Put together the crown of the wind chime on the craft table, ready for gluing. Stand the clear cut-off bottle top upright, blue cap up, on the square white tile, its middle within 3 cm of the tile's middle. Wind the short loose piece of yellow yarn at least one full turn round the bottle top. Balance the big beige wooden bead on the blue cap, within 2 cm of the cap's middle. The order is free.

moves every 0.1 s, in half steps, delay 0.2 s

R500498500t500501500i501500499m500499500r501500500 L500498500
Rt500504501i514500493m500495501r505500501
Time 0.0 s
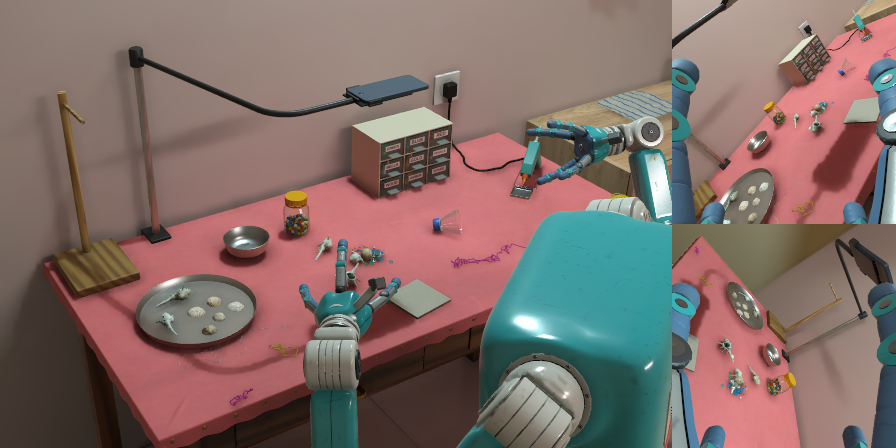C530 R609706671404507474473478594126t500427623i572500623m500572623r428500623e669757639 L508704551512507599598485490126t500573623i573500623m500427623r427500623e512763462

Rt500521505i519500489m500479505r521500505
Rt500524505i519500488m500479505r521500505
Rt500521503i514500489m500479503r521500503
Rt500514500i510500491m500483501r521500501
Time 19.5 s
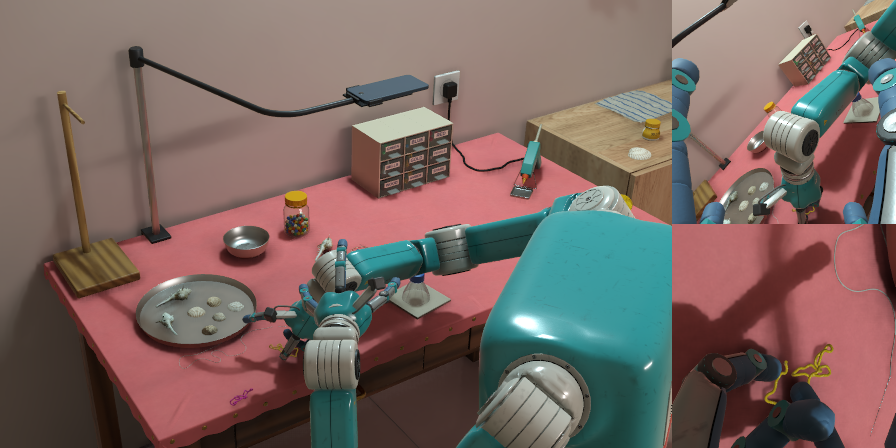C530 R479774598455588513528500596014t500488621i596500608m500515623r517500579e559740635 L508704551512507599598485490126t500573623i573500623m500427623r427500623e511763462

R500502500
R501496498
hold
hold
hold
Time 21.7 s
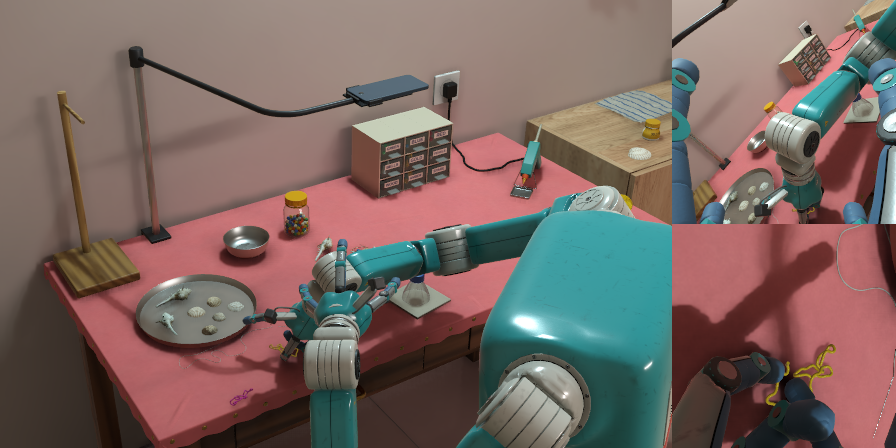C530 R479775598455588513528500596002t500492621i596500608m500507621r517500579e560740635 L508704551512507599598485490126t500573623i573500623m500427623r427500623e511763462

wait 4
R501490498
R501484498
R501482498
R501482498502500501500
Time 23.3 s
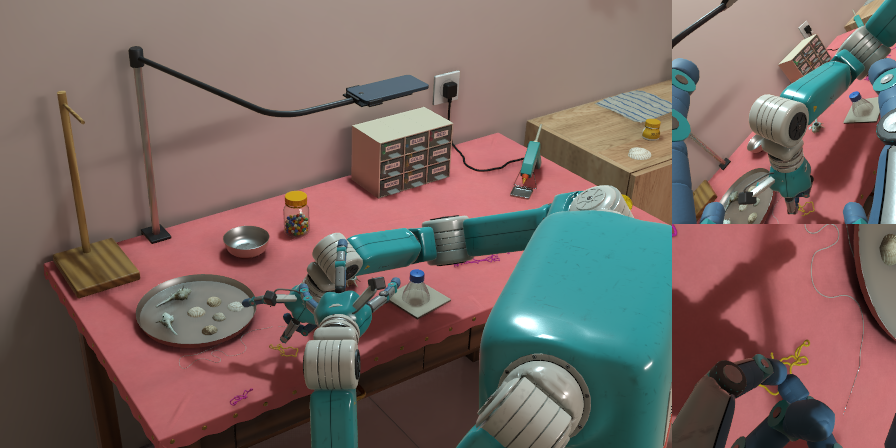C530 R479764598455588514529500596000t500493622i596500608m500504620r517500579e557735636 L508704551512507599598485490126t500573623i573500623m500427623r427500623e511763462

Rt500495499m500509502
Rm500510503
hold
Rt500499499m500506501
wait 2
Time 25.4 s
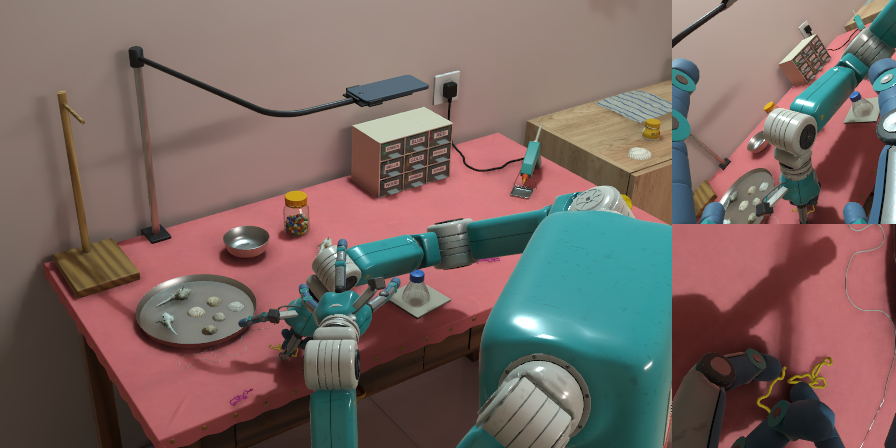C530 R478774598453588506512500599014t500488621i596500608m500515623r517500579e560738638 L508704551512507599598485490126t500573623i573500623m500427623r427500623e511763462

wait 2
R501498498
R501500498
R502502501
R502504501
Rm500500501
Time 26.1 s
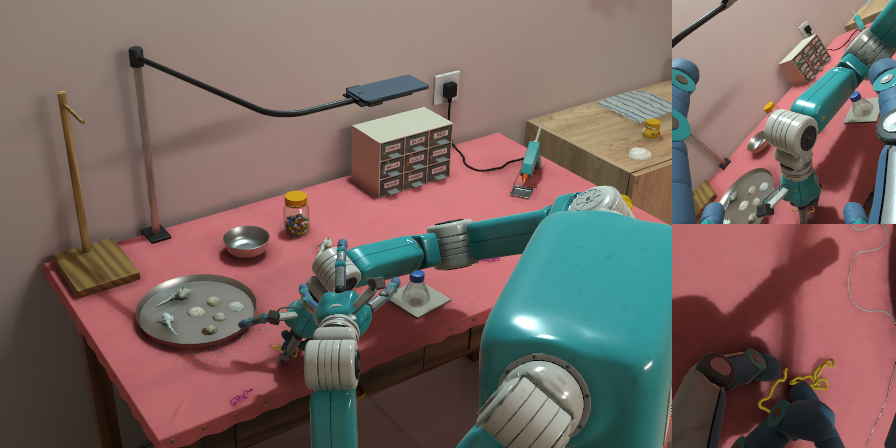C530 R478775598453588506512500599014t500488621i596500608m500515623r517500579e560739638 L508704551512507599598485490126t500573623i573500623m500427623r427500623e511763462

R501496498m500501503
hold
Rm500503503
hold
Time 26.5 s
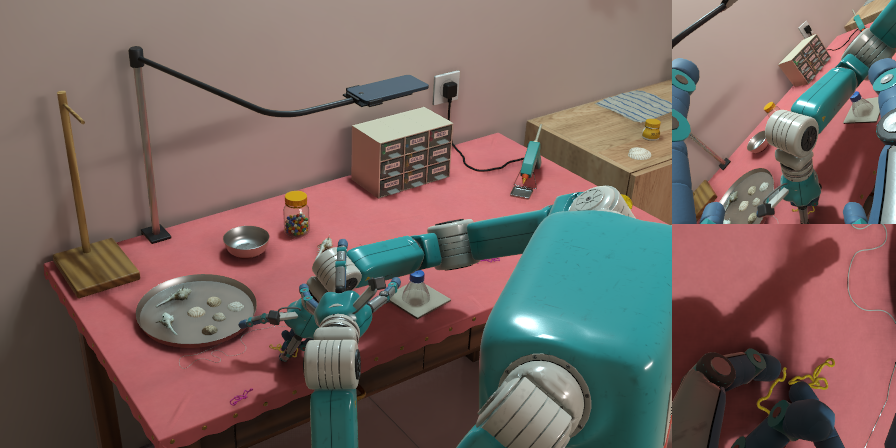C530 R478775598453588506512499599013t500488621i596500608m500514623r517500579e561739638 L508704551512507599598485490126t500573623i573500623m500427623r427500623e511763462

Rm500504501
Rm500505500
Rt500509499m500505499
Rm500488497
Rm500488498
Rt500503500
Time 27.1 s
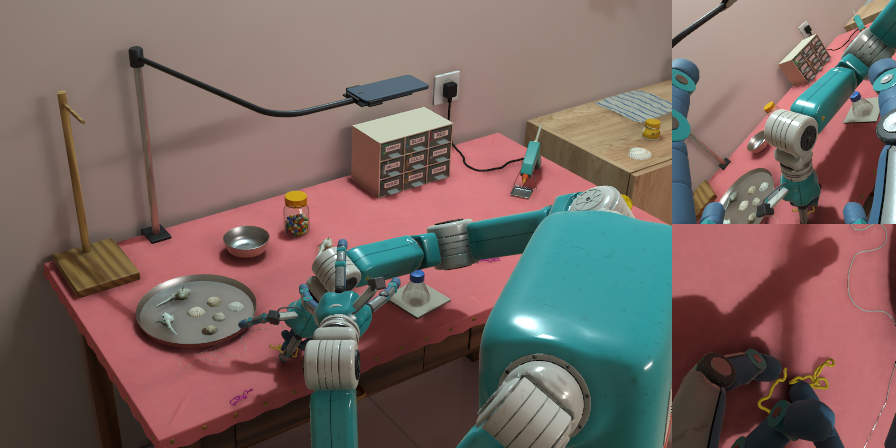C530 R478775598453588506512500599013t500489621i596500608m500515623r517500579e560739638 L508704551512507599598485490126t500573623i573500623m500427623r427500623e511763462

Rm500494498
hold
hold
hold
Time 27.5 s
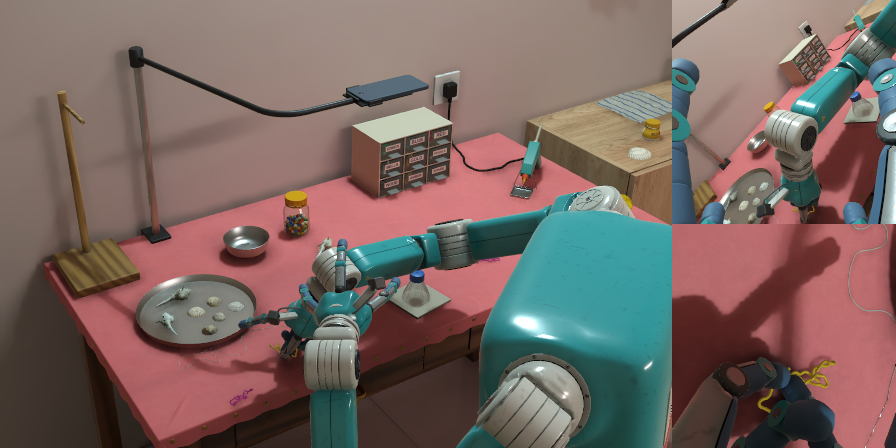C530 R478775598453588506512500599000t500496621i596500608m500506622r517500579e560739638 L508704551512507599598485490126t500573623i573500623m500427623r427500623e511763462

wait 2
R503482500498500496500
R501468498498500490500
R500470500498502480500
R501484498498504472500
R501490498495502475500
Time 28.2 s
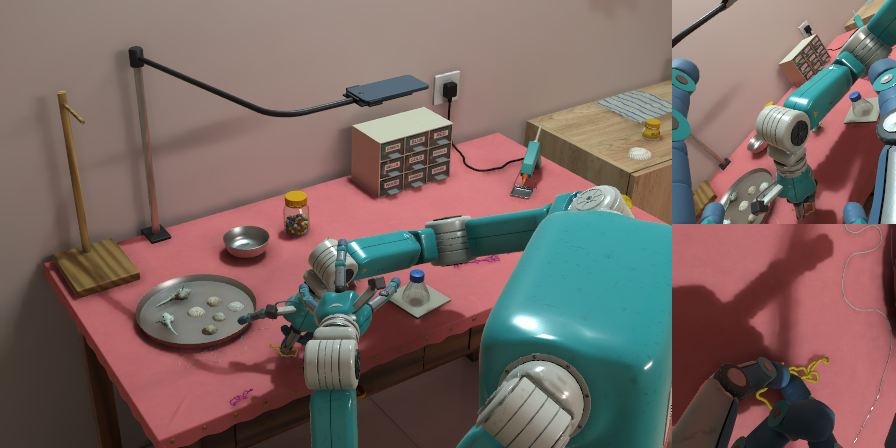C530 R478771598458591505512500599000t500496621i596500608m500506622r517500579e559736638 L508704551512507599598485490126t500573623i573500623m500427623r427500623e511763462

hold
R500496500500500497500
hold
R501496498
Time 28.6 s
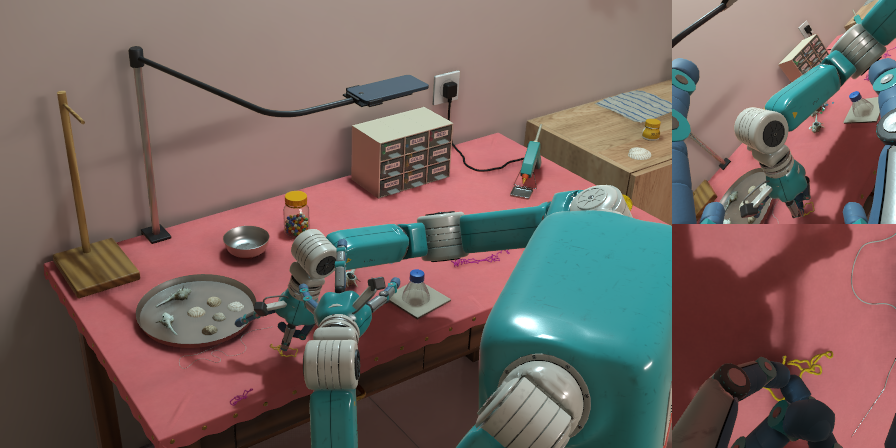C530 R478770598472596504514500599000t500496621i596500608m500506622r517500579e555732634 L508704551512507599598485490126t500573623i573500623m500427623r427500623e511763462

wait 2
Rt500501499m500498499r499500502
Rt500490504i502500498m500510504r492500520
Rt500465508i501500500m500534507r451500547
Rt500443505i500500501m500556504r410500539
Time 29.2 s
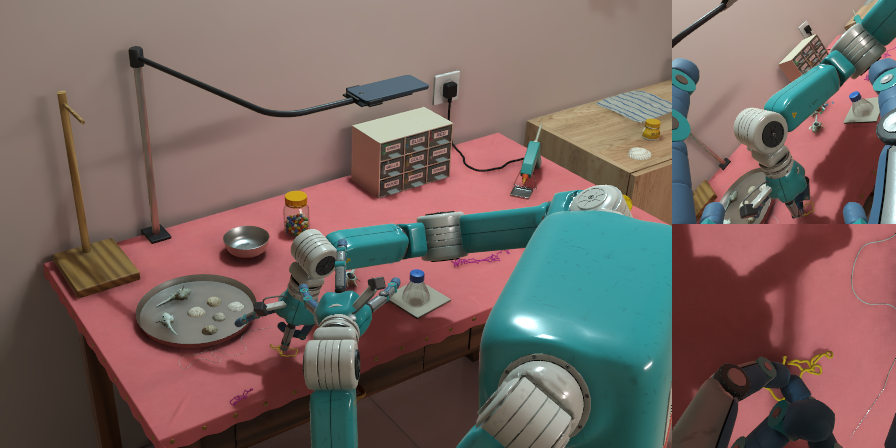C530 R478770598472596504514500599000t500496621i596500608m500506622r517500579e554731634 L508704551512507599598485490126t500573623i573500623m500427623r427500623e511763462

Rt500445498i499500501m500557497r396500510
Rt500463494i499500501
hold
Ri502500498r486500490
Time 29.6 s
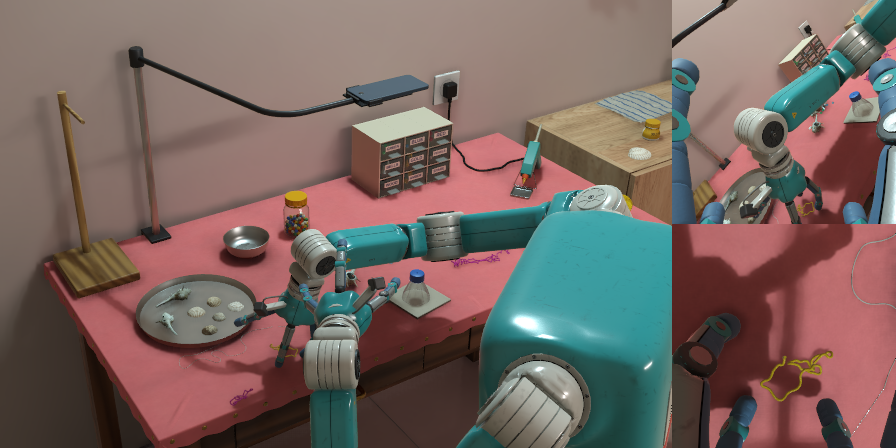C530 R478770598472596504514500599095t500445628i597500608m500553629r444500628e554731634 L508704551512507599598485490126t500573623i573500623m500427623r427500623e511763462

Rt500498499r493500495
R501496498500500497500t500506500i502500498m500495500
R501498498499500489500t500512500m500488500
R500500497497502482500t500512500
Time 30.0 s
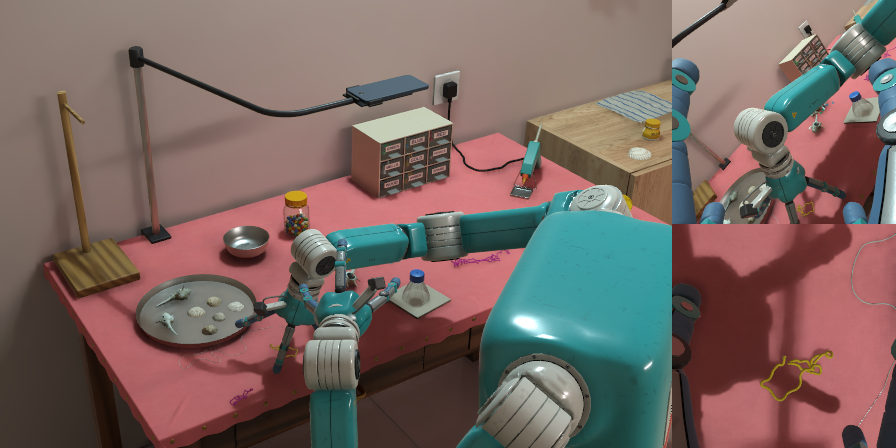C530 R478770598472596504514500599126t500428624i595500610m500572623r406500610e554731634 L508704551512507599598485490126t500573623i573500623m500427623r427500623e511763462

R500500497495504475500t500509499m500490499
R501500498495504472500t500506499m500490499
R501500498496502473500t500505500m500489500
R501500498497502479500t500505500m500488500
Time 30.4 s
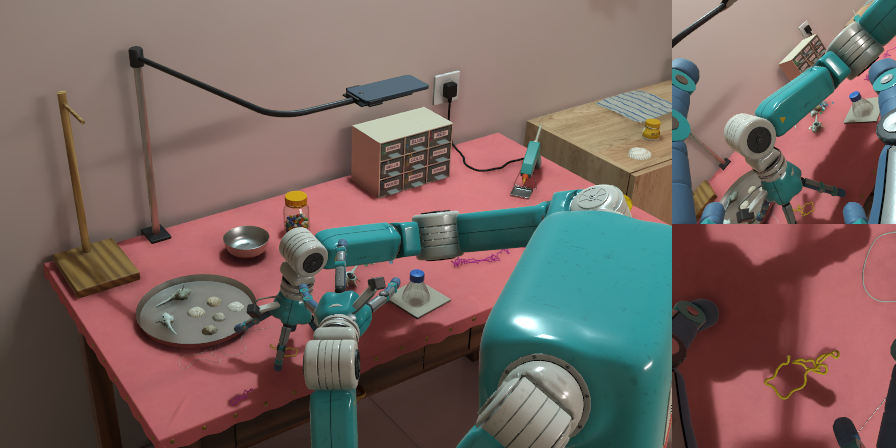C530 R479771598485599502515500599105t500441624i594500610m500560623r405500610e551728629 L508704551512507599598485490126t500573623i573500623m500427623r427500623e511763462

Rt500506500m500488498
Rt500507500m500488495
Rt500508500m500488492
Rt500508500m500487490
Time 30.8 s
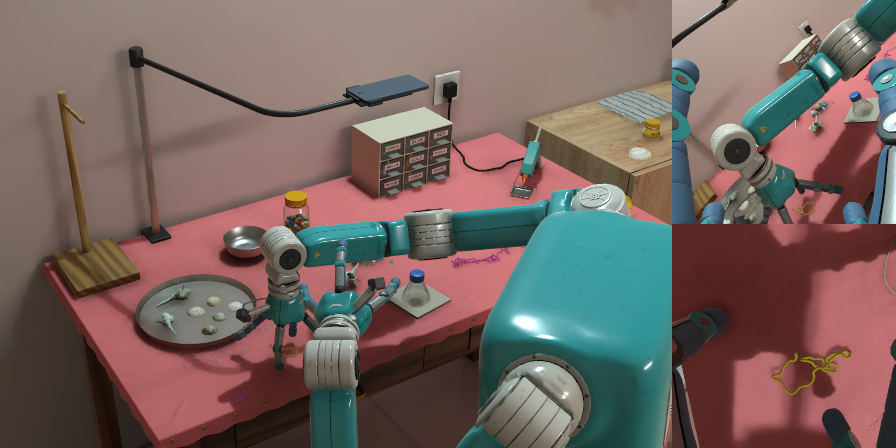C530 R479771597500600500517500599085t500447623i594500610m500546623r405500610e547724623 L508704551512507599598485490126t500573623i573500623m500427623r427500623e511763462

Rt500508497m500488492
Rt500508495m500489496
Rt500510492m500490499
Rt500512490m500487499
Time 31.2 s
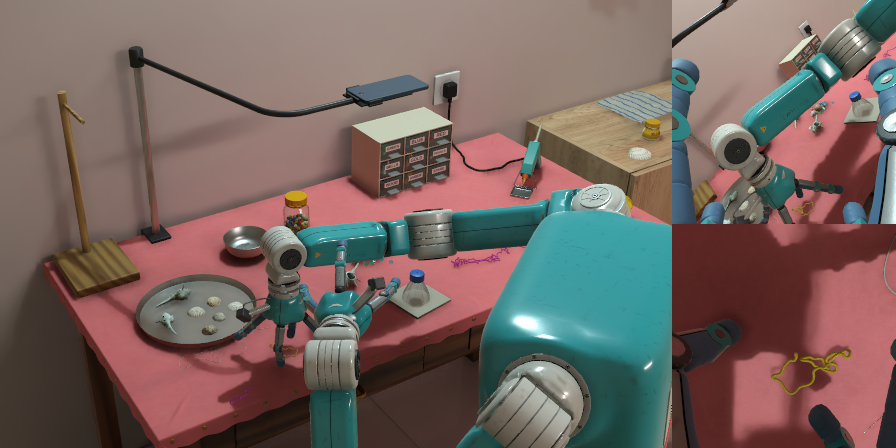C530 R479771597500600500517500599060t500457623i594500610m500530613r405500610e547724623 L508704551512507599598485490126t500573623i573500623m500427623r427500623e511763462

R501500498t500511493m500489500
Rt500508496m500494500
R502500501t500506499m500496500
R502500501t500505499
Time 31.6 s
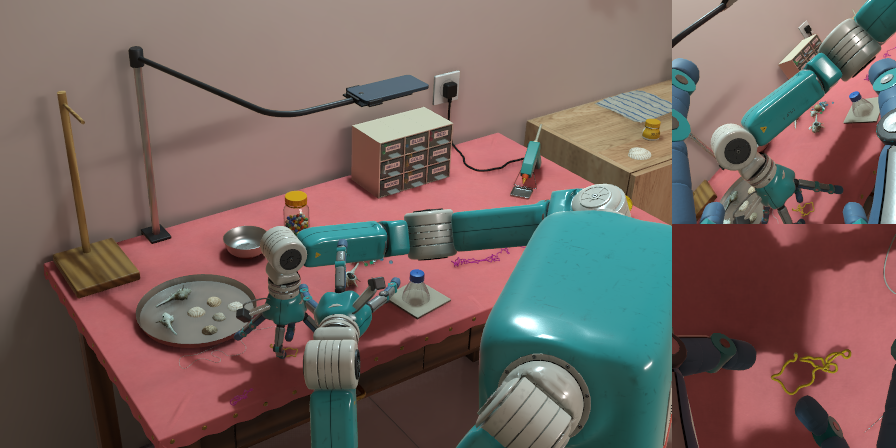C530 R479771597500600500517500599034t500471612i595500610m500518611r405500610e547724623 L508704551512507599598485490126t500573623i573500623m500427623r427500623e511763462

Rt500505500
R501500498t500506500
Rt500505500
R503500500t500505500
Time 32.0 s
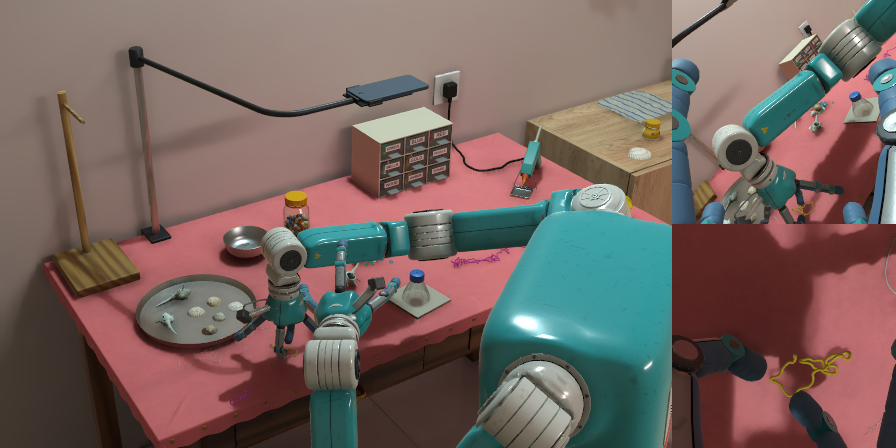C530 R479772598500600500517500599023t500478611i595500610m500514611r405500610e547724623 L508704551512507599598485490126t500573623i573500623m500427623r427500623e511763462

Rt500505500
R500500500t500501499i501500499m500496498r499500499
Rt500504497i499500501m500492495r501500501
R501498498t500501500i502500498m500501500r498500498
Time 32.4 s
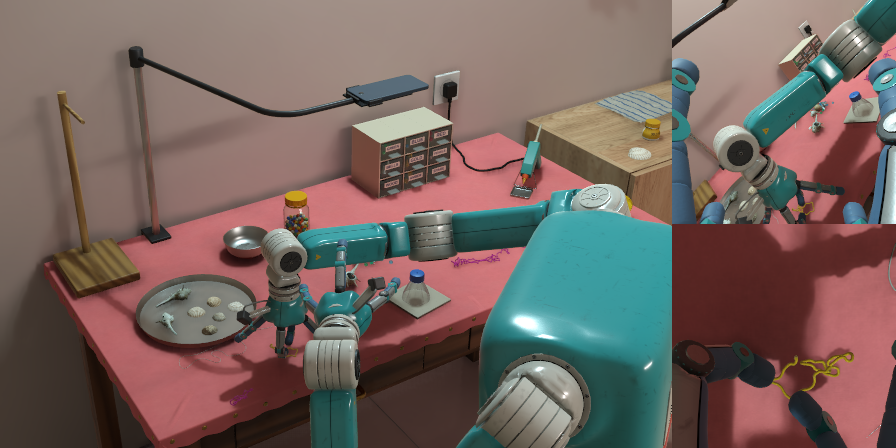C530 R479773597500600500517500599016t500484611i595500610m500514611r405500610e547724623 L508704551512507599598485490126t500573623i573500623m500427623r427500623e511763462

R503498500m500503501r498500498
R502500501
R502502501r498500498
R501502498
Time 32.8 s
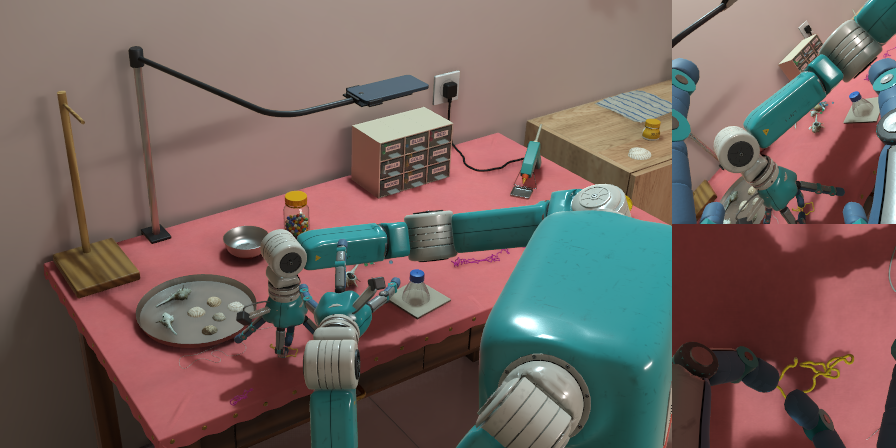C530 R479773597500600500517500599012t500486610i595500610m500512610r405500610e547725623 L508704551512507599598485490126t500573623i573500623m500427623r427500623e511763462

R501504498
R501504498
R501504498
R501502498
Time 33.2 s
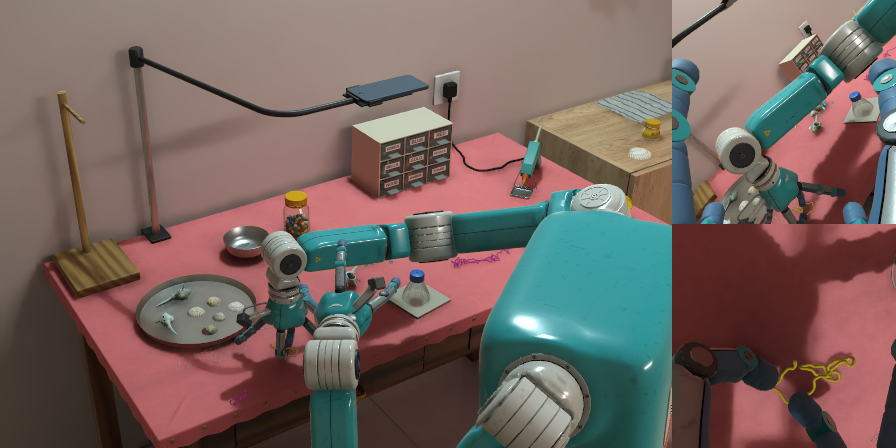C530 R479774598500600500517500599014t500486611i595500610m500514611r405500610e547725622 L508704551512507599598485490126t500573623i573500623m500427623r427500623e511763462

R502504501
R502504501
hold
R501498498
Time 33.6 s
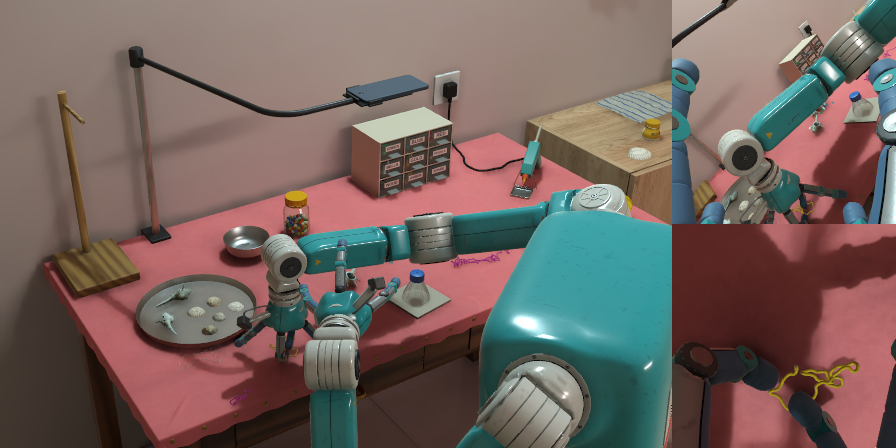C530 R479776598500600500517500599014t500486611i595500610m500514611r405500610e548726622 L508704551512507599598485490126t500573623i573500623m500427623r427500623e511763462

R501498498
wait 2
R503498500
R503500500
R502502501
R500504500
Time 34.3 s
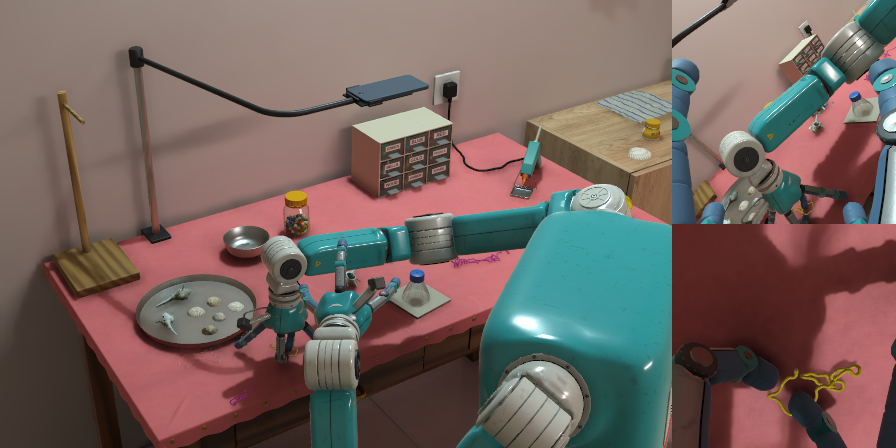C530 R479776598500600500517500599014t500486611i595500610m500514611r405500610e548726622 L508704551512507599598485490126t500573623i573500623m500427623r427500623e511763462

R501504498
R501504498
R501504498
R501504498
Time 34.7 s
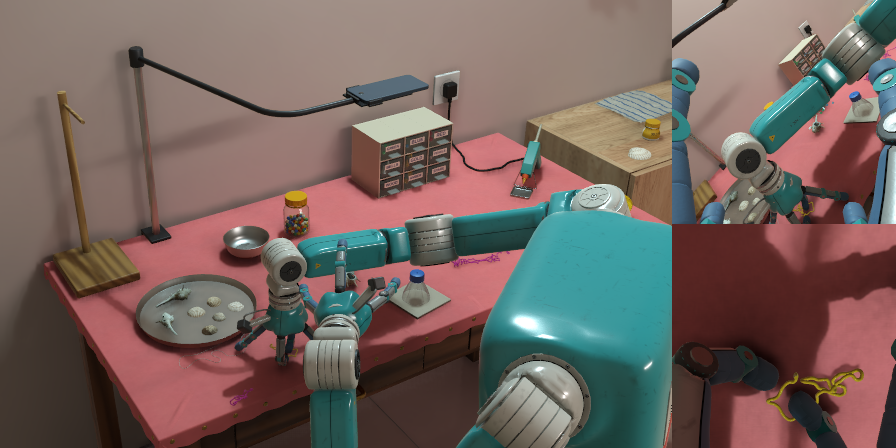C530 R479778598500600500517500599014t500486611i595500610m500514611r405500610e548726622 L508704551512507599598485490126t500573623i573500623m500427623r427500623e511763462

R501496498
Rm500500501
hold
R502498501
hold
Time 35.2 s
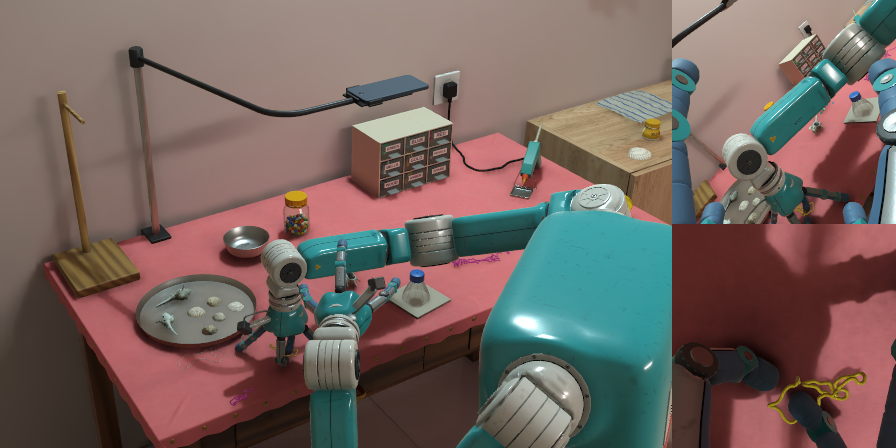C530 R479778598500600500517500599014t500486611i595500610m500513611r405500610e548727622 L508704551512507599598485490126t500573623i573500623m500427623r427500623e511763462

hold
Rt500505500m500496500
hold
Rt500505500m500495500
Rt500505500m500495500r498500498
R501500498t500505500
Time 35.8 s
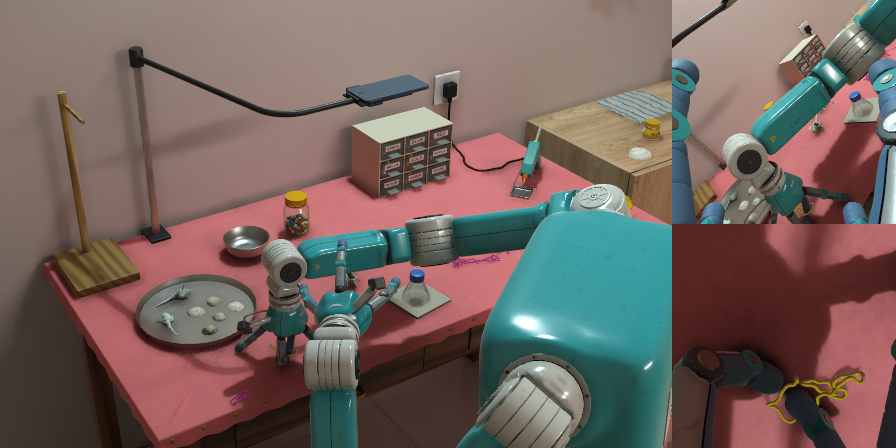C530 R479778598500600500517500599007t500490611i595500610m500510611r405500610e548727622 L508704551512507599598485490126t500573623i573500623m500427623r427500623e511763462

Rt500505500m500496500
Rt500501500m500499500
Rt500502499i501500499m500496498r499500499
Rt500503498i498500502m500494497r502500502
Ri495500504r504500503
Ri495500504m500495497r505500504
Ri494500504r505500504
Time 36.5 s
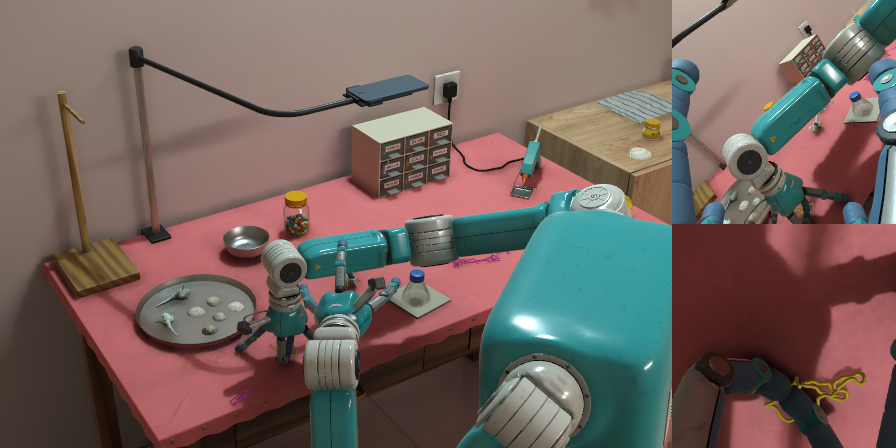C530 R479778598500600500517500599000t500496611i593500612m500505611r407500612e548727622 L508704551512507599598485490126t500573623i573500623m500427623r427500623e511763462

Ri495500504r505500504
Ri495500504
Ri495500504r505500504
hold
Ri495500504
R503498500
R503494500
R503488500
R503484500
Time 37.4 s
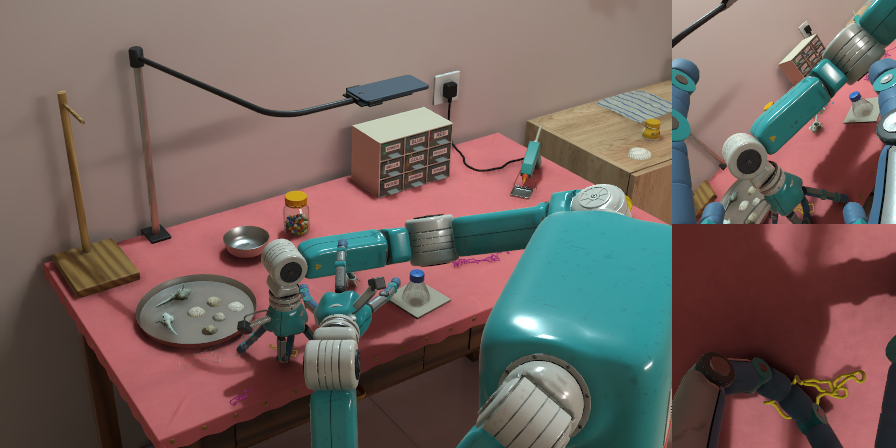C530 R479778598499600500517500599000t500496611i591500613m500505611r409500613e548727622 L508704551512507599598485490126t500573623i573500623m500427623r427500623e511763462

R503480500
R503478500r501500501
R503474500
R504466498498500499500
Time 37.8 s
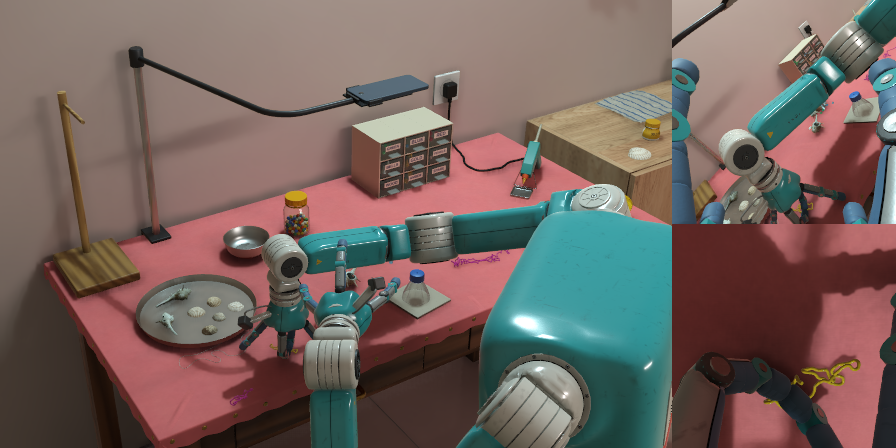C530 R479775598500600500517500599000t500496611i587500616m500505611r413500616e548726623 L508704551512507599598485490126t500573623i573500623m500427623r427500623e511763462

R506464500
R503476500
hold
hold
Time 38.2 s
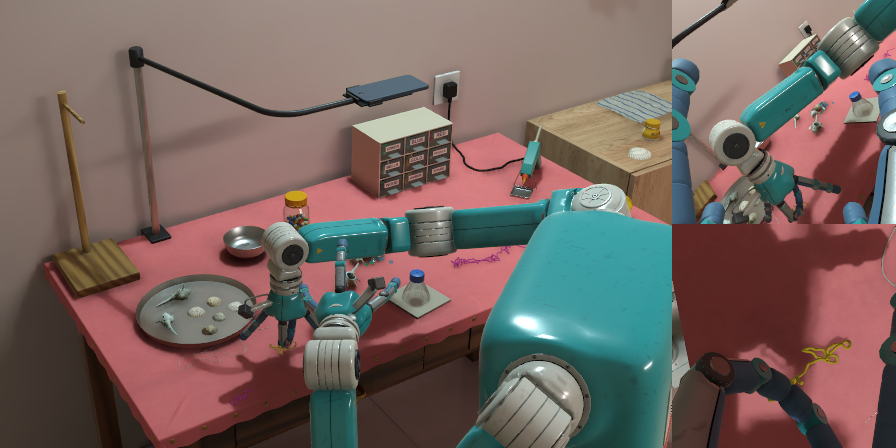C530 R480769598500600499517501599000t500496611i587500616m500505611r413500616e547723624 L508704551512507599598485490126t500573623i573500623m500427623r427500623e511763462

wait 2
Lt500496500i497500500m500503500r503500500
Lt500484504m500518505r518500505
Lt500470506i496500500m500521505r521500505
Lt500470504i495500500m500521504r521500504
Lt500477501i494500500m500521502r521500502
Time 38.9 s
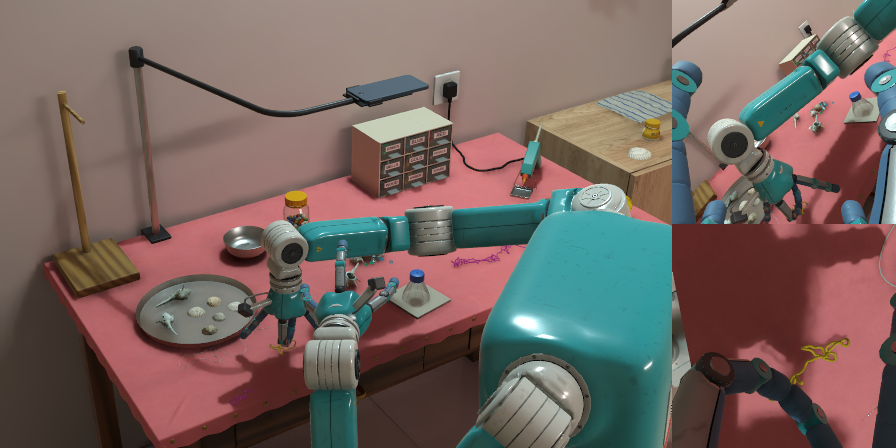C530 R480769598500600499517501599000t500496611i587500616m500505611r413500616e547723624 L508704551512507599598485490122t500567624i570500623m500432624r432500624e511763462

Lt500486498i494500500m500520500r521500500
Lt500490498i493500500m500517499r521500499
Lt500490496i493500500m500512498r521500497
Lt500492496m500509497r520500495
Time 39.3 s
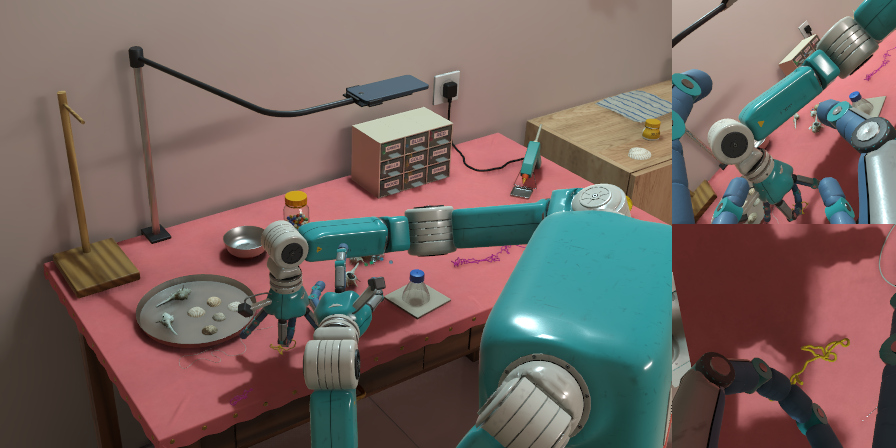C530 R480769598500600499517501599000t500496611i587500616m500505611r413500616e547723624 L508704551512507599598485490065t500536628i564500623m500457628r458500628e511763462

Lm500507497r520500494
Lm500506497r519500492
Lr518500491
Lr517500490
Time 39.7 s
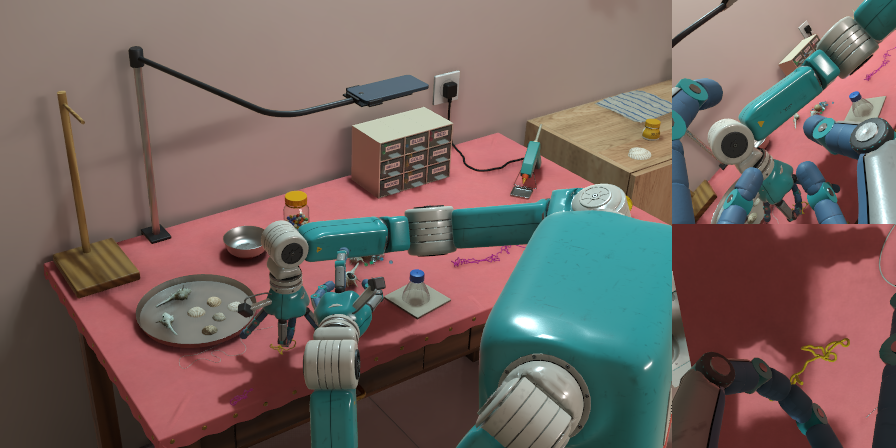C530 R480769598500600499517501599000t500496611i587500616m500505611r413500616e547723624 L508704551512507599598485490041t500525624i557500623m500471625r482500624e511763462

Lr516500488
L503496500r515500487
L504494498r514500486
Lr511500486
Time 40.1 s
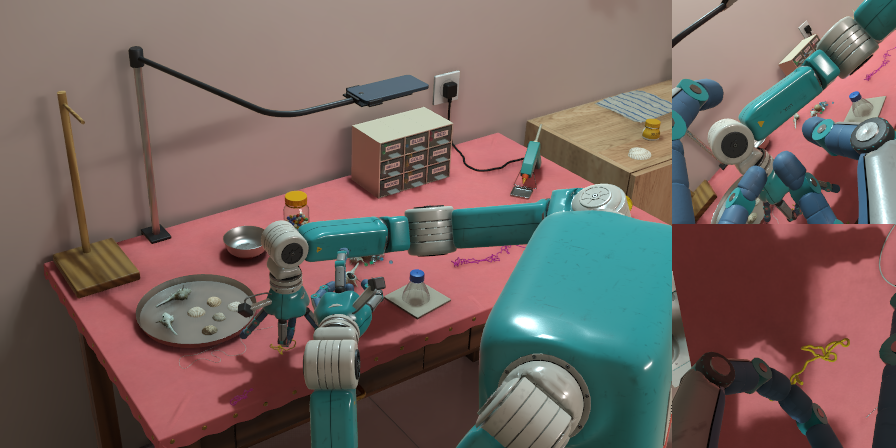C530 R480769598500600499517501599000t500496611i587500616m500505611r413500616e547723624 L508704551512507599598485490037t500525623i557500623m500474624r502500613e511763462

Lr508500489
Lr504500491
Lr502500492
R504486501502498504500 Lr501500493
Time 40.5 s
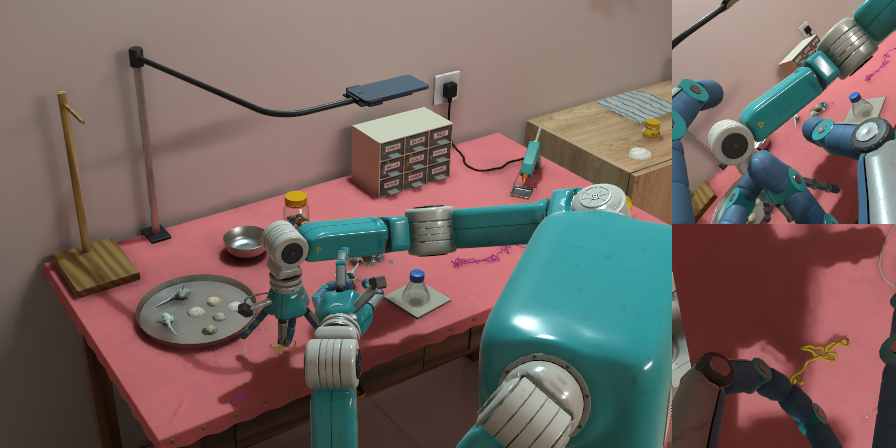C530 R480769598500600499517501599000t500496611i587500616m500505611r413500616e547723624 L508704551512507599598485490037t500525623i557500623m500474624r516500597e511763462

R507468501501494511500 Lr500500493
R512452502499492520500 Lr500500494
R515440504499490526500 Lr500500494
R517430504500488528500e526504550 Lr499500494
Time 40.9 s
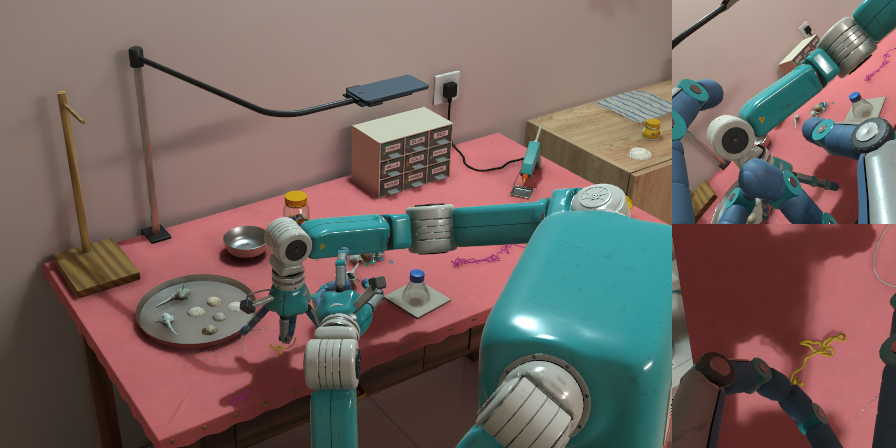C530 R480766598496600500515501599000t500496611i587500616m500505611r413500616e548723627 L508704551512507599598485490037t500525623i557500623m500474624r518500588e511763462

R516426503500486531500 Lr499500494
R516428503500486531500
R517428504498488530500
R517428504498488530500 L498506509497498503500
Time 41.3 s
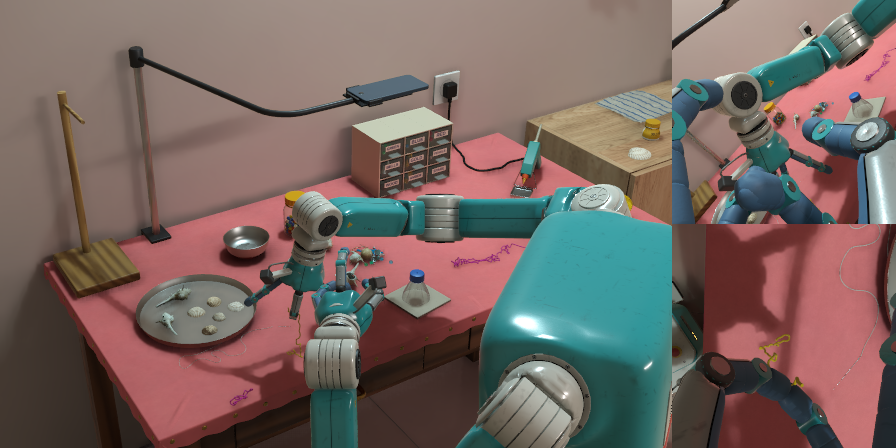C530 R483752599475597498505504600000t500496611i587500616m500505611r413500616e554723638 L508704551512507599598485490037t500525623i557500623m500474624r518500581e511763462

R516428503500486531500 L491522523492494506500
R515428504501486530500e519496527 L485536540488490511500
R515428504500488528500e521494528 L480546551484488516500
R516430503498488530500e521492528 L477552559480488517500
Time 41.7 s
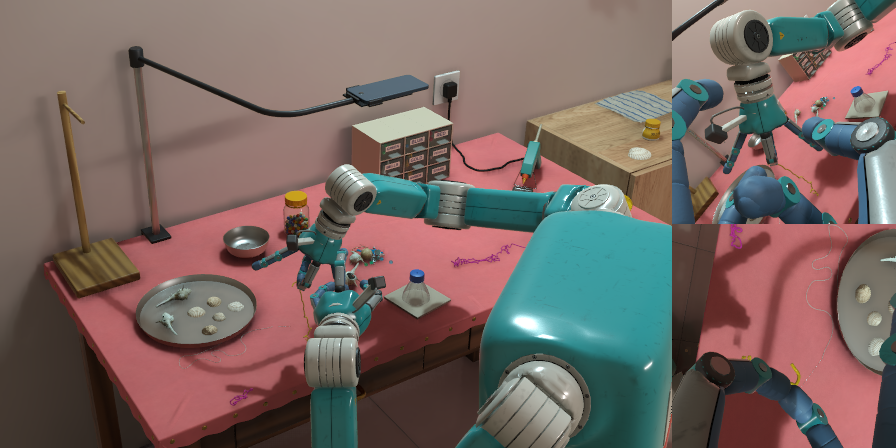C530 R486736599453588494494504600000t500496611i587500616m500505611r413500616e559721647 L507706553509510599599487492037t500525623i557500623m500474624r517500579e511763463

R516430503500488531500e522494527 L475556560480486517500
R515436504501488527500 L475556560482486519500
R512446502499490523500 L477554559482486519500
R509464502500494516500 L477556559480486517500
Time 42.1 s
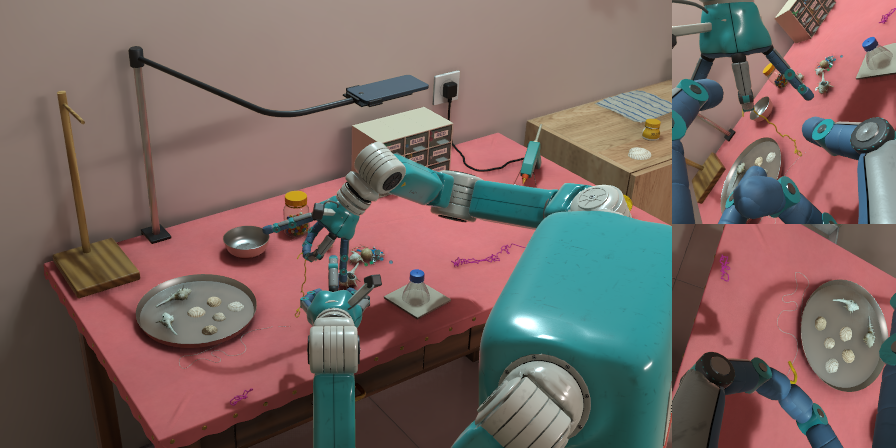C530 R488721600435575488484502599000t500496611i587500616m500505611r413500616e563719653 L501718566498524597600499503037t500525623i557500623m500474624r517500579e510762468

R504484501499498507500 L477556559481486516500
L478550554484486516500
L483540545486488514500
R501496498 L490526531489492509500e505502528
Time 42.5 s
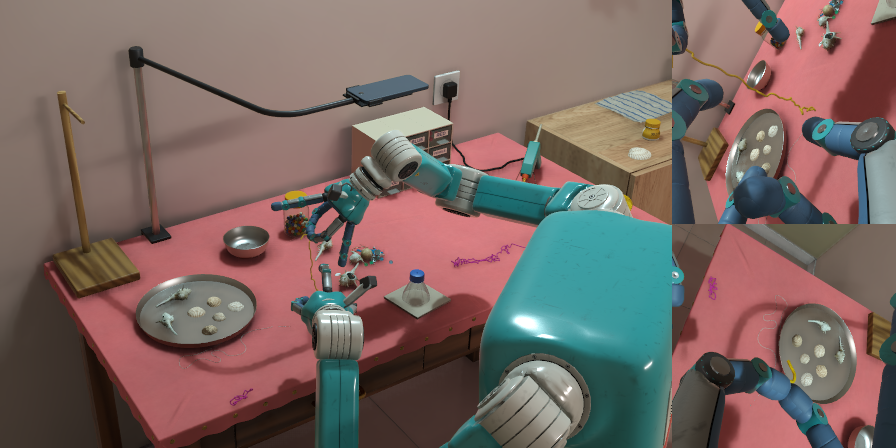C530 R490713601428567484479500598000t500496611i587500616m500505611r413500616e566718656 L495731579484536592598513512037t500525623i557500623m500474624r517500579e509761476

L497510513
hold
hold
hold
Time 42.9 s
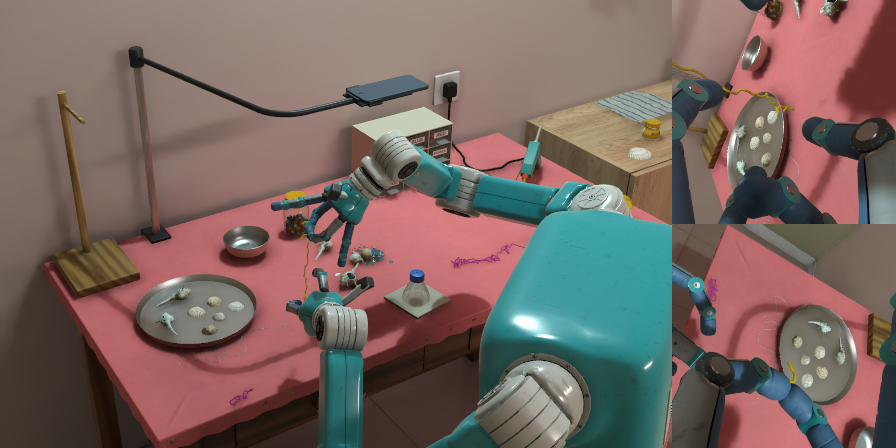C530 R490713601428567484479500598000t500496611i587500616m500505611r413500616e566718656 L492738586475541588596521517037t500525623i557500623m500474624r517500579e509761482

hold
L500494518
L501494543500502500500
R502498501 L501492561
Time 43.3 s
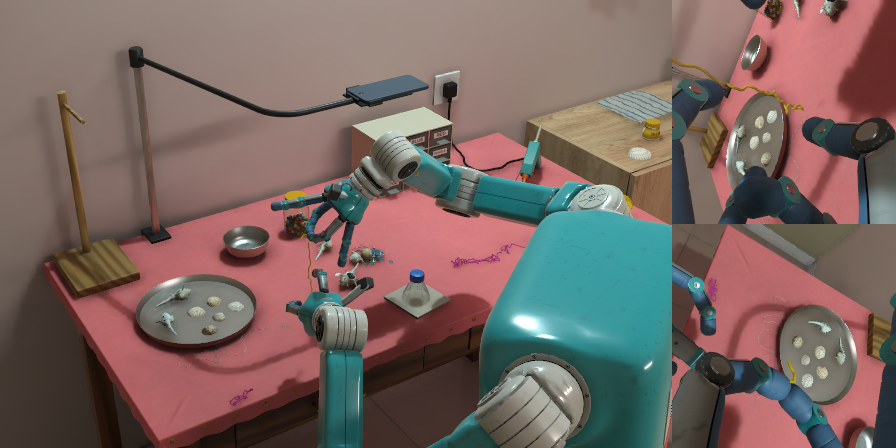C530 R490713601428567484479500598000t500496611i587500616m500505611r413500616e566718656 L492738586475541588596521517037t500525623i557500623m500474624r517500579e510761482

L500490565500502500500
L499490560500502500500
L501494548502502501500e502488541
L501494527502502501500e505496525
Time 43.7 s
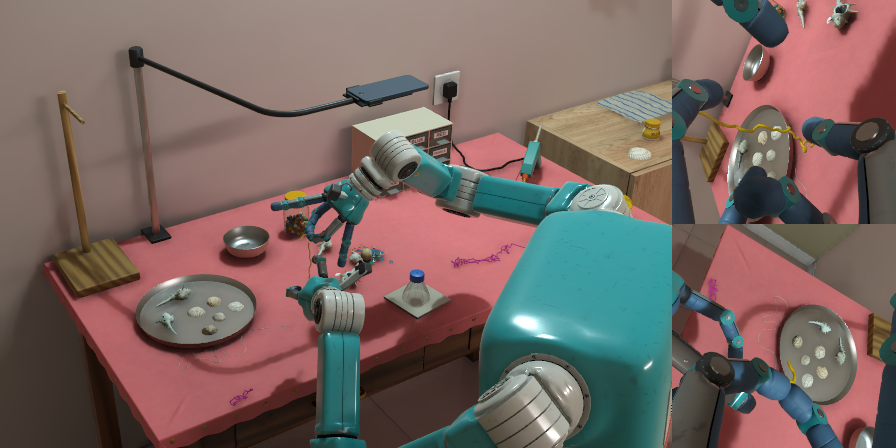C530 R490713601428567484479500598000t500496611i587500616m500505611r413500616e566718656 L491737598477542588597521516037t500525623i557500623m500474624r517500579e508758492

L501496508
hold
hold
hold
